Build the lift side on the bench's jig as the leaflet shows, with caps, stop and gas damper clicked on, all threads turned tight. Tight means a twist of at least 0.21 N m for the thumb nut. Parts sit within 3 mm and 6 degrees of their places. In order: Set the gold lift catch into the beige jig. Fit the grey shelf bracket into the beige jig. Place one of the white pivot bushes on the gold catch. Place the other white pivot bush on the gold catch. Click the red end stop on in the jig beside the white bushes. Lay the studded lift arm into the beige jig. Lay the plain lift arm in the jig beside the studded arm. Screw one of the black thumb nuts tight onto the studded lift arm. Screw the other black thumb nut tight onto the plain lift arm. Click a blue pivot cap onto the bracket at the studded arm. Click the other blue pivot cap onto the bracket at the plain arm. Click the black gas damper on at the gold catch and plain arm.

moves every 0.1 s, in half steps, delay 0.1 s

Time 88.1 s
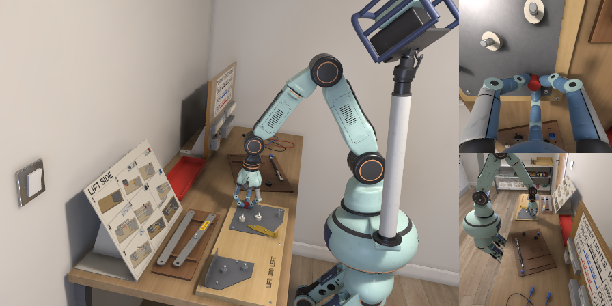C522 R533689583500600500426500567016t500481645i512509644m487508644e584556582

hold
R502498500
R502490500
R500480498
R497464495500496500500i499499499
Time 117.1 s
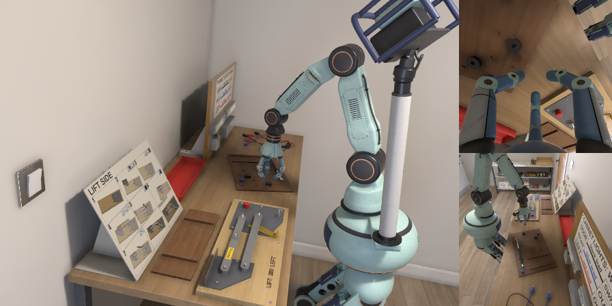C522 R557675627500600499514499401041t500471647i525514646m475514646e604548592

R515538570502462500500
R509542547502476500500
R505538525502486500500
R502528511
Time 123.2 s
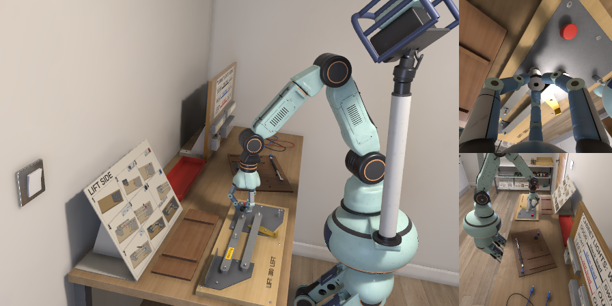C522 R529679560501600500599499489023t500481646i517510646m483510645e587554574

R500500500
hold
hold
R500502500502498502500
R500504500503498507500
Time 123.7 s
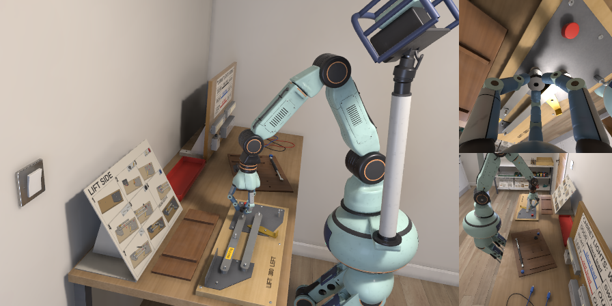C522 R529680560501600500599499488023t500481646i517510646m484510645e587555574

R500506500503500507500
R500508500
R500510500
R500510500
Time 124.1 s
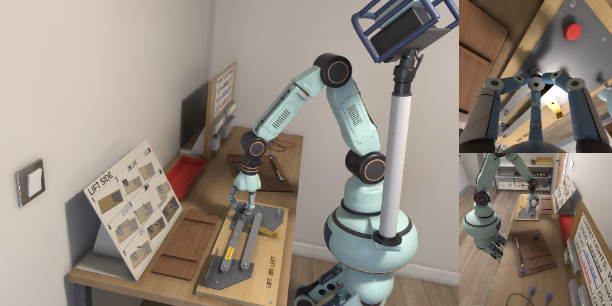C522 R529681560497600501599503489023t500481646i517510646m484510645e587554573

R500510500
R500510500i484493492m514493493
R500510500
R500510500
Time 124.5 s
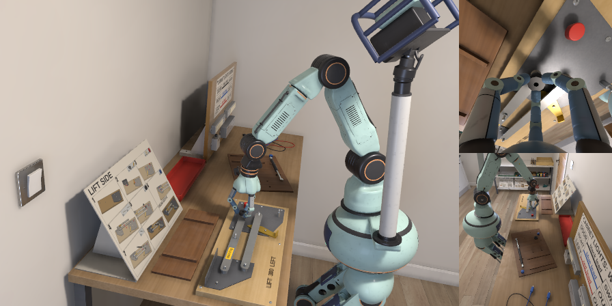C522 R529683560497600501599503489023t500481646i517510646m483510645e586555573

R502508500
R500500500
hold
hold
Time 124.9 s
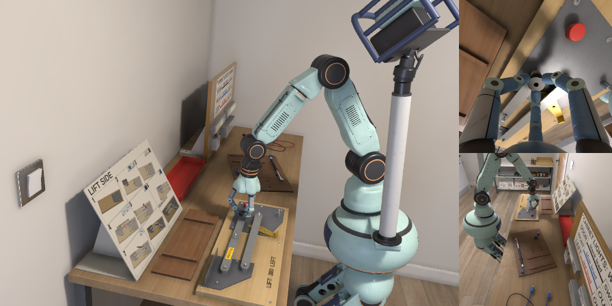C522 R528684560497600501599503489023t500481645i517511645m483510645e586555573

hold
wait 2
R502500500500546500500
R502502500500592500500t500516492i478488487m521490488
R502502498500610500500t500518491i475487485m524488486
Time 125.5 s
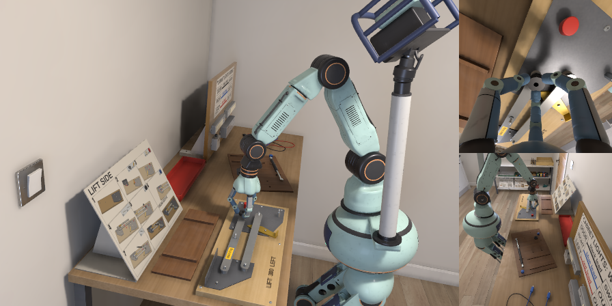C522 R529684560497600502597503476023t500481645i517510645m483510645e586556573

R502500498500612500500
R502502498500612500500i475488484
R502502500500610500500t500519490
R502500500500612500500
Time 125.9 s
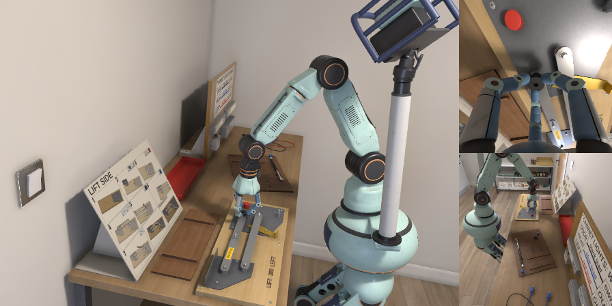C522 R529684560499600503539503408022t500481645i517510645m484510645e585556572

R502500498500612500500
R502502498500612500500
R502502498500612500500
R502500498500612500500
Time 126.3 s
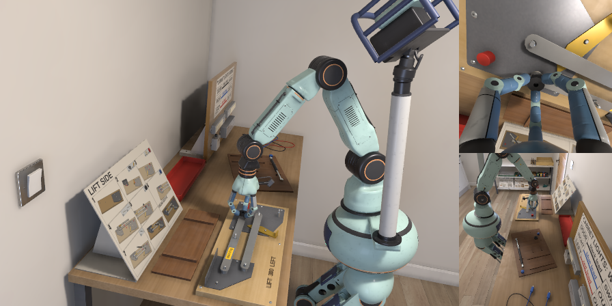C522 R529684560502600503468504405022t500481645i516510645m483510645e584557572

R502500498500612500500
R500502498498612500500
R500502500498610500500t500518491i476487485m525489485
R500500500500610500500
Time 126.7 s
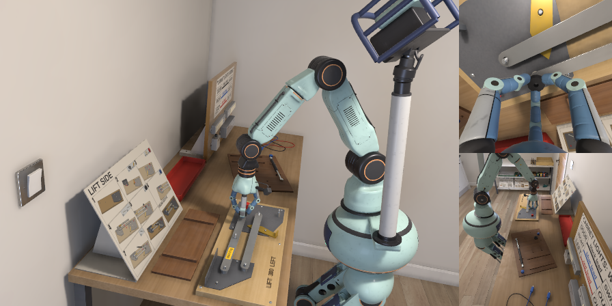C522 R529684560504600501408503460022t500482645i516511645m483510645e583557573

R500500500500612500500
R500502500500612502500
R500502500500612500500
R500500500500612500500
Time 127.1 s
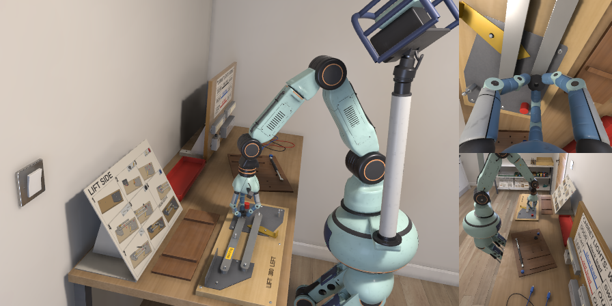C522 R529684560503600498409503540022t500482645i517510645m484510645e584557574

R500502500500610500500
R500502500500612500500
R500500502500610500500
R502500502500612500500
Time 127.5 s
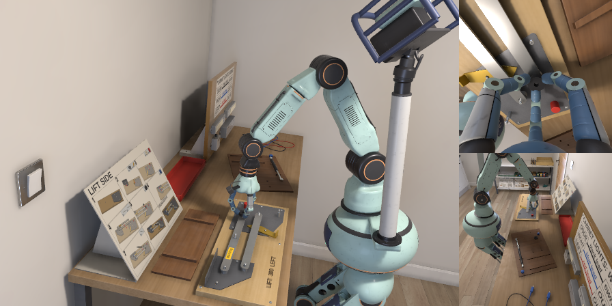C522 R529684560500600496478504598022t500482645i517510645m484510645e585556574

R502502500500612500500
R502502500500612500500
R502502502502612500500m524490486
R502502502502610500500
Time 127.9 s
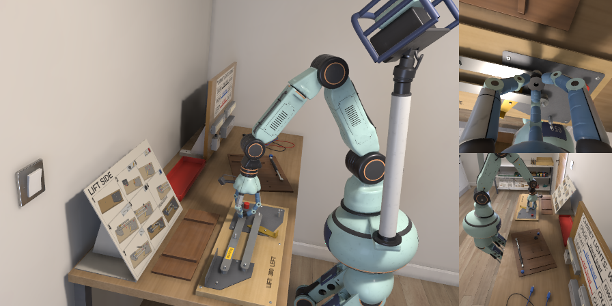C522 R529684559497600497558504582022t500481645i517510645m484510645e586555574

R502502502498602500500t500514493i480490489m519492490
R504502503498560500500t500505498i493497497m507497497
R504502503502510498500t500499500i501500500m499500500
R502502500502454498500t500497500i503502500m498502500
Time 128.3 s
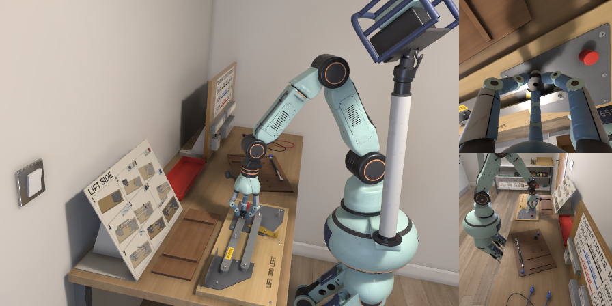C522 R529684560496600499593504538023t500480646i517510645m484510645e586555574

R502502500500410500500t500496500i504503500m497503500
R500500502500390500500
R500500502500386500500m497502500
R500500500500388500500t500498500i502501500m497501500
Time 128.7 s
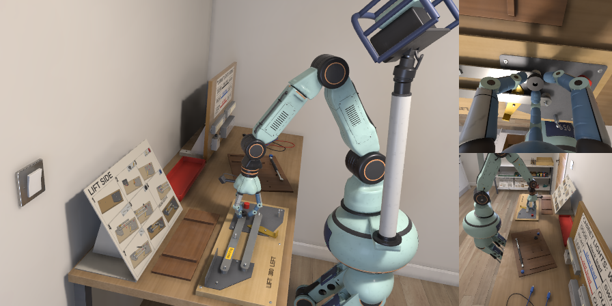C522 R529684560497600498551503586032t500476646i521512645m480512646e586555574

R500500500500388500500i502501501m497501501
R500500500500388500500t500498501
R500500500500388500500
R500500500500388500500
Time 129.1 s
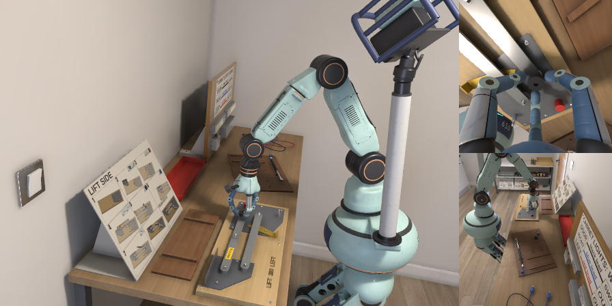C522 R529684560499600497480503598037t500474646i523513646m477513646e585556574

R498500500500390498500t500499500m499500500
R498500500500390498500
R500500500500390500500
R500500500500388500500
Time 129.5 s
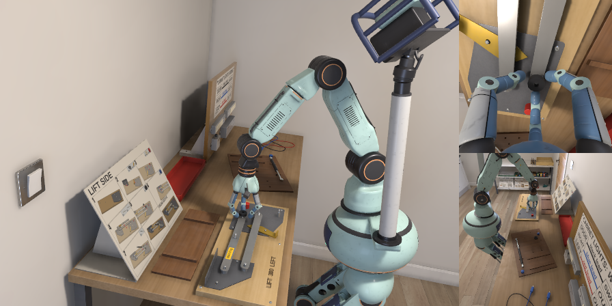C522 R529684560503600498409503542038t500472647i523513646m476513646e584557574

R500500500500388500500
R500500498500388500500
R500500498500388500500
R500500500500388500500
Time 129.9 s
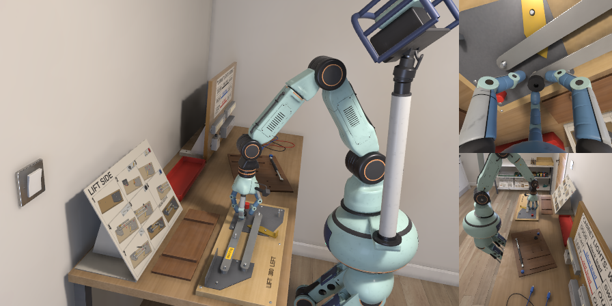C522 R529684560503600500408503461039t500472647i523513646m476513646e584557573

R500500500500388498500
R500500500500388498500
R500500500500388500500
R500500500500390500500
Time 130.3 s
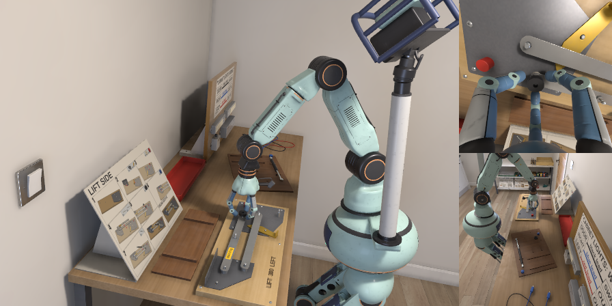C522 R529684560502600503468503405039t500472647i523513646m476513646e584557572

R500500500500390500500
R500500500500388500500
R500500500500388500500
R500500500500388500500
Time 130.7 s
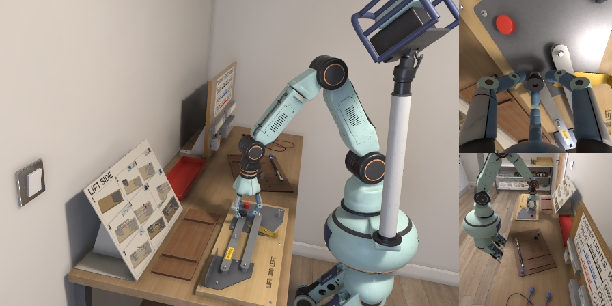C522 R529684560499600503548503412039t500472647i523513646m476513646e584556572

R500500500500388500500t500505500i496498500m504498500
R502500500500388500500
R502500500500396500500t500505500i496498500m504498500
R500500500500434500500t500505500i496498500m504498500
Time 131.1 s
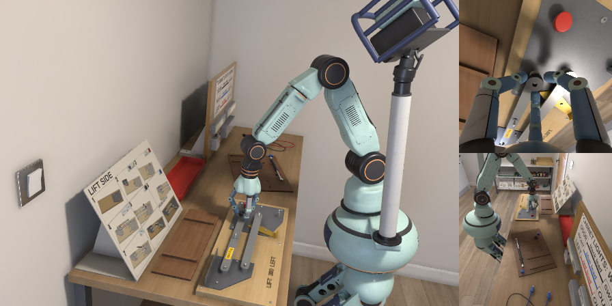C522 R529684560497600502594503467033t500476647i521512646m479512646e585556573

Ri496498500m504498500
Rt500503499i497498499m503498499
R500500500500500500500t500509495i489493494m511494494
Rt500516491i481488488m519489488
R500500500500508500500t500519489i477487485m523487485
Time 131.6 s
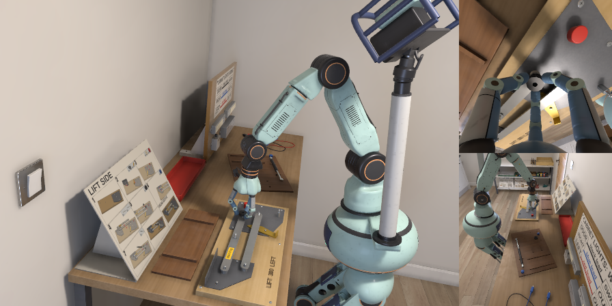C522 R529684560497600501600503495025t500479647i517510646m482510646e586555573

R500498500500546500500t500519490i478486485
R500498500500588500500m522486486
R500498500500608500500m521485486
R500498500500612500500
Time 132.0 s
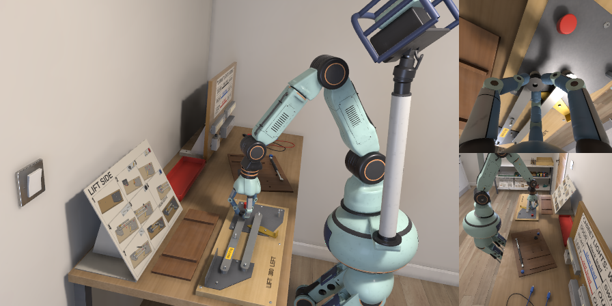C522 R529684560498600502593503463022t500481645i516510645m484511645e585556573

R502498500500612500500
R502498500500614500500
R500498500500612500500
R502498502500610500500
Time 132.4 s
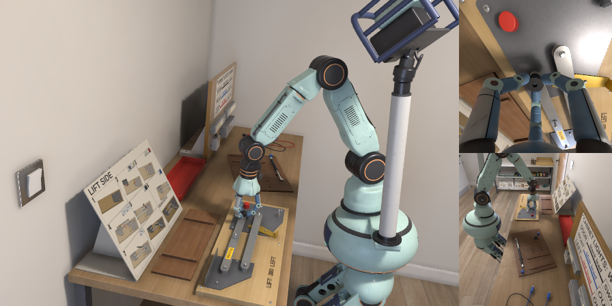C522 R529685560500600503534503406022t500481645i516510645m484510645e584556572

R502498502500612500500
R502498502500612500500
R502498502500614500500
R502498500500612500500
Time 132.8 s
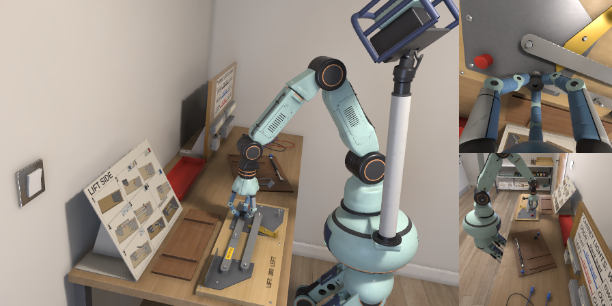C522 R529685560502600502454503411022t500481645i516510645m484510645e583557572

R502498500500612500500
R504498501500614500500m521484486
R504498501500614500500
R504498501500612500500
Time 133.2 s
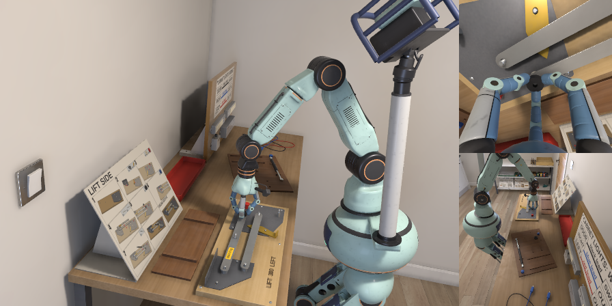C522 R529685560503600500403503475022t500481645i516510645m484510645e583557573

R504498501500612500500
R504498501500612500500
R504498501500612500500
R504498501500612500500
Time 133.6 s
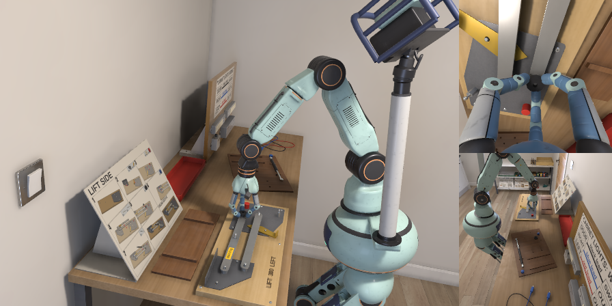C522 R529685560502600498417503556022t500481645i516510645m484510645e583557573

R504498499500612500500
R504498499500612502500
R504498499500612502500i479485486m520483486
R502498498500612500500
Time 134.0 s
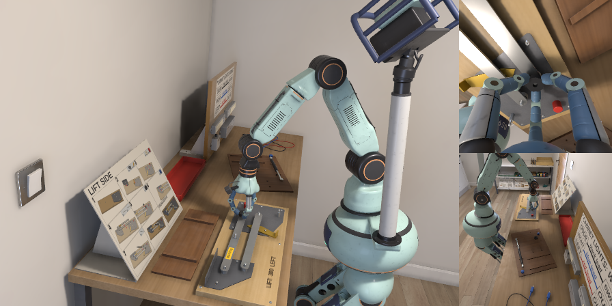C522 R529685560500600497476503597022t500481645i516510645m484510645e584556574

R502498498500612500500
R502498498500612500500
R502498498500614500500
R500498498500604500500t500515493i483489490m515488490
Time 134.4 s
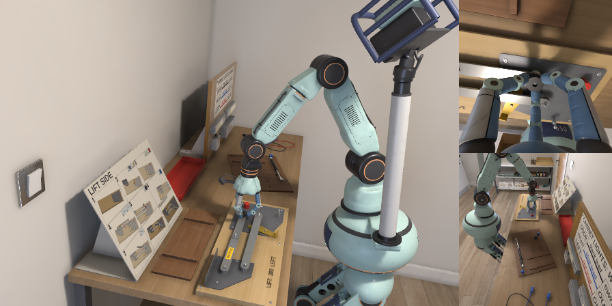C522 R529685560498600498564503577022t500480646i516509645m484510645e585556574

R500498498500560500500t500505498i494496497m505496497
R500498498500510502500t500499500i501501500m499501500
R500498500500454500500t500497500i503502500m497502500
R500500500500410500500t500496500i503502500m496502500
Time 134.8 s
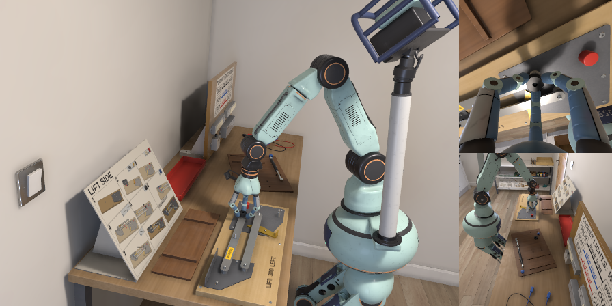C522 R529685560497600499591503541025t500479646i518510646m483510645e586555573

R500500500500392500500
R500500500500390500500m498501500
R500500500500390500500t500499500i502501500m498501500
R500500500500388500500t500498501i503501501m497501501
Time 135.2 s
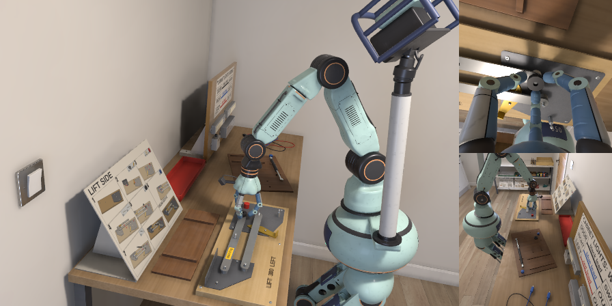C522 R529684560498600497540503591032t500475646i520512646m480512645e585556574

R500500500500386500500m498501501
R500500500500388500500t500499500i502501501m498501501
R500500502500390500500t500499500
R498500500500388498500
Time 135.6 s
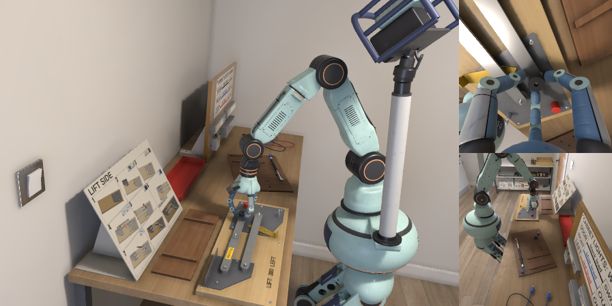C522 R529684560500600497459503591037t500473647i523513646m478513646e584556574

R498500500500390498500
R500500500500388500500
R500500500500388500500m499500500
R500500500500388500500
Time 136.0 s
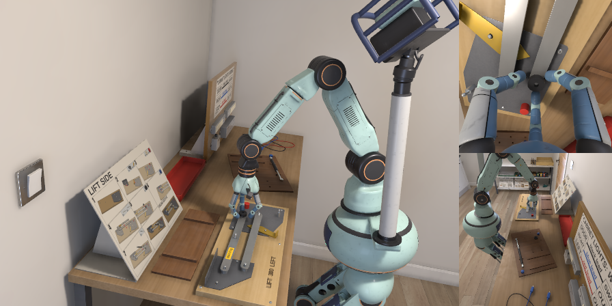C522 R529684560503600498405503532038t500473647i523513647m477514646e583557573

R500500500500390500500
R500500500500390500500
R500500498500390498500
R500500498500388498500
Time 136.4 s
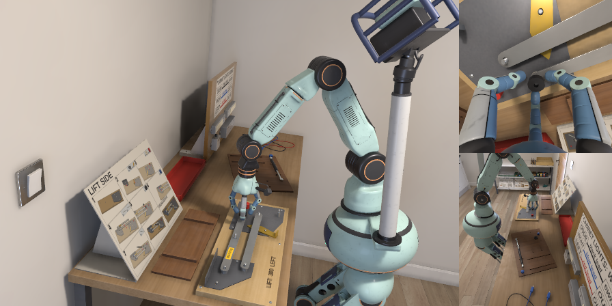C522 R529684560503600501413503451038t500473647i523513647m476514646e583557573

R500500500500388500500
R500500500500390500500
R500500500500390500500
R500500500500390500500
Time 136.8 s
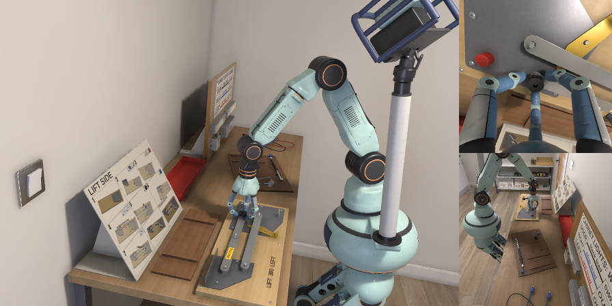C522 R529684560502600503478503403038t500473647i523513647m476514646e584557572

R500500500500388500500
R500500500500390500500
R500500500500390500500
R502500500500390500500t500505500i495498500m504498500
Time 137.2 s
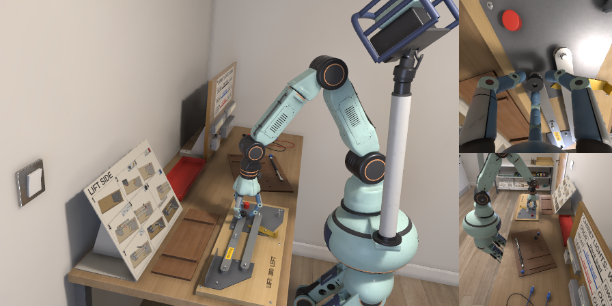C522 R529685560499600503557503418038t500473647i523513647m476514646e584556572

R502500500500388500500
R500500500500396500500t500505500i495497500m504498500
R500500500500434500500t500505500i496497500m504498500
Rt500501500i497498500m504498500
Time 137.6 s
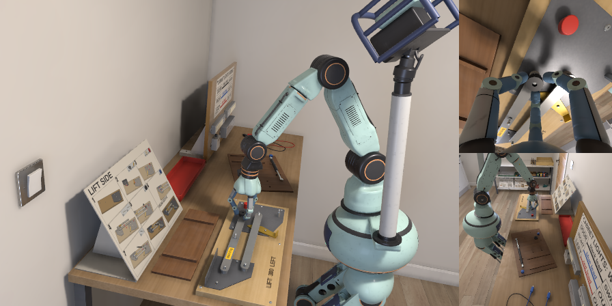C522 R529685560497600501597503476031t500477647i520512647m479512646e585556573

R500500500500496500500t500503499i496498498m503498499
Rt500511495i487492493m511493494
Rt500518492i480488488m519489489
R500500498500508500500t500517492m518490490
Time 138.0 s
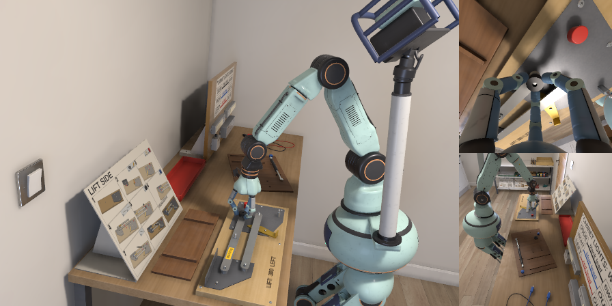C522 R529684560497600501600503496026t500478647i517510647m482510646e585556573

R500498498500548500500t500518491i479488487m520489488
R500498498500588500500t500520490i477487485m522487486
R500500498500608500500t500520489i475487484m522486485
R500498500500612500500
